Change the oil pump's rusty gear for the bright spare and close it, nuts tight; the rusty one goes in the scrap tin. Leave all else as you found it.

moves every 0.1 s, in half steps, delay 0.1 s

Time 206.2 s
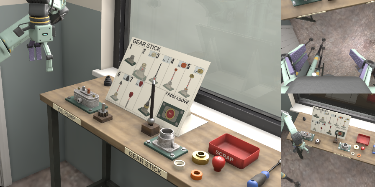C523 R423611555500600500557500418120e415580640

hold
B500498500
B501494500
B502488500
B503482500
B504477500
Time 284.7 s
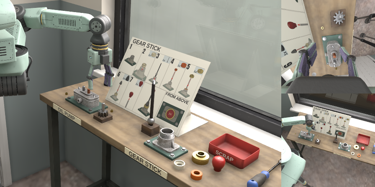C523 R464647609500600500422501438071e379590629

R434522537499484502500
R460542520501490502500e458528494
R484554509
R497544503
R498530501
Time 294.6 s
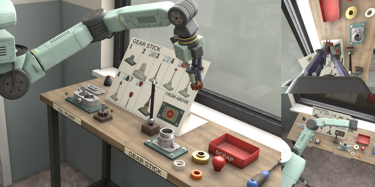C523 R556614546529592526422538450009e467581585

R595574440510506491500
R593574443510506491500
R588570446510506491500
R572558455508504491500
R555544467506502492500
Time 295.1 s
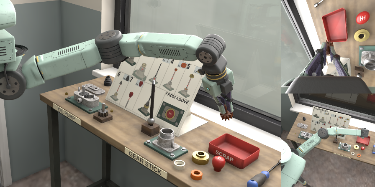C523 R580633530536588532423547457009e481593559

R536526481505502494500
R520516492
R510506499
hold
R501500502
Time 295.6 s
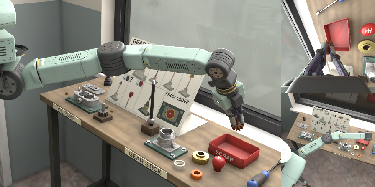C523 R587638525538586534424550459009e484599547

hold
hold
hold
R499516498
R499536498
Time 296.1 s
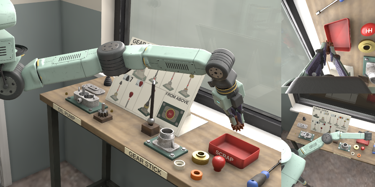C523 R587638526538586534424550459009e484599547

R499564498
R499580496
R499578498
R499564498
R500542500
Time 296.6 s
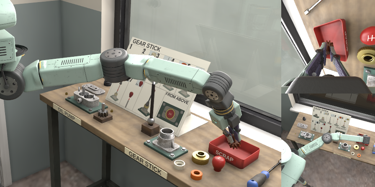C523 R587656525538586534424550459009e485606551

R498524501500500500521
R500510500
hold
R500500500
hold
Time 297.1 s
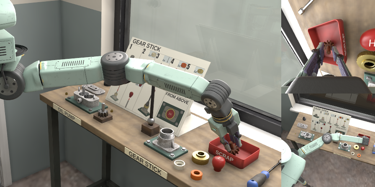C523 R586661525538586534424550459029e486609552

hold
hold
hold
R494486495
R488472489
R481454485
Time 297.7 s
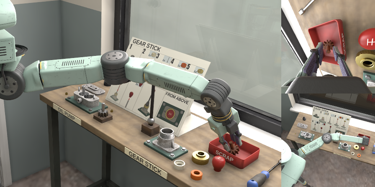C523 R586659524539586534424550460031e486608552

R476438484500500500500
R477418492
R474402504499500502496
R455396524495500506500
R434398539492500509500
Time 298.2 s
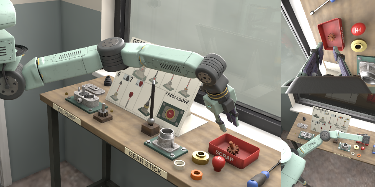C523 R579638523538586533423549459027e483598554

R426396545492498509500
R422398545493498511500
R416410546491498511500
R406420556491498511500
R396442563489498514500
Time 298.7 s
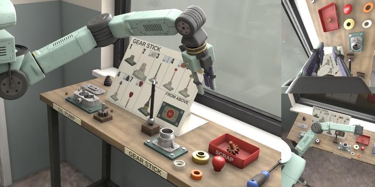C523 R557612535532591526420541455027e473582573

R388466565490498516500
R384486566488498516500e433496597
R380498567488498516500e429508599
R381502569488498516500e425514591
R381504569488498516500e420520587
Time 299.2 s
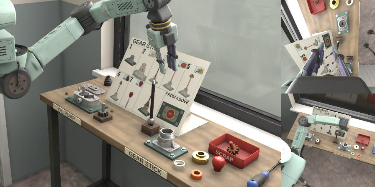C523 R527605553521596517417527451027e455577598

R381514569488498516500e410518582
R386530566488498516500e397510573
R391554560490498516500e391514566
R400574555489498514500e390522558
R414590549489498512500e402538550
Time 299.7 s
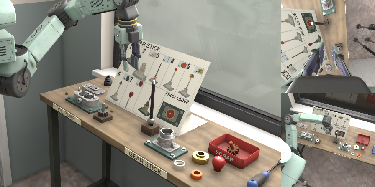C523 R496613570510599508415513448027e429581620

R420602547491498511500e399534541
R423604544493500511500e405538533
R426600539493500511500
R448586528494500508500
R470572517
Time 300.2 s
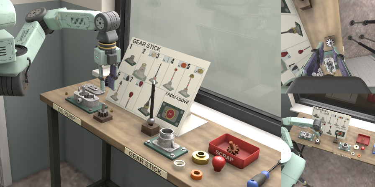C523 R475640582501600501415502447027e403592631

R487546506499500502500
R496526501
hold
R500502500
hold
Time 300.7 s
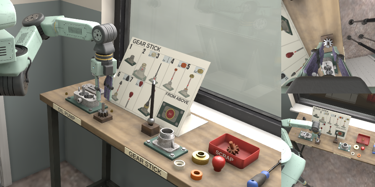C523 R473649583500600500415500447027e398598633

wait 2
R500514500
R498528501
R498536501
R500538500
R500530500e500522506
